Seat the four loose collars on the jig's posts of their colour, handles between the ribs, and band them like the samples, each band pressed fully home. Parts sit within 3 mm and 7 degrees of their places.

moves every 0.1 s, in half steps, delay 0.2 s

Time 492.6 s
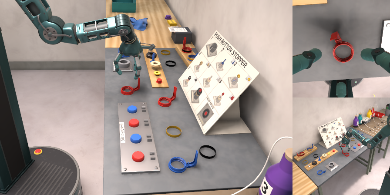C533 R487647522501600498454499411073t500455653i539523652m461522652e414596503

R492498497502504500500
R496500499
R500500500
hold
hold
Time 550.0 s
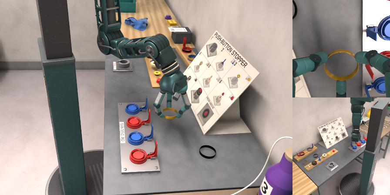C533 R525645449500600499413501549052t500466652i530517652m470517652e468605506

R398508454506534483500
R419514462506532477500
R443520472506526475500
R465534484503518480500
R482542490502512487500
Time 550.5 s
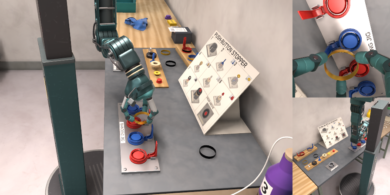C533 R501644439510599502428506569052t500466652i530517652m470517652e463605511

R493546496
R499542499501502499500
R500526500
hold
hold
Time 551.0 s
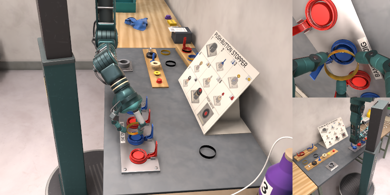C533 R495655436524597504438512578052t500466652i530517652m470517652e463605513

hold
R500512500
R500522500
R500524500
R501516499
R503512500
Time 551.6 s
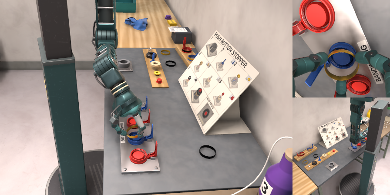C533 R495658436524597504439512578052t500466652i530517652m470517652e463605513

R506508500
R507506502
R507506502500500503500
R507506502497500514500
R507506502494500525500
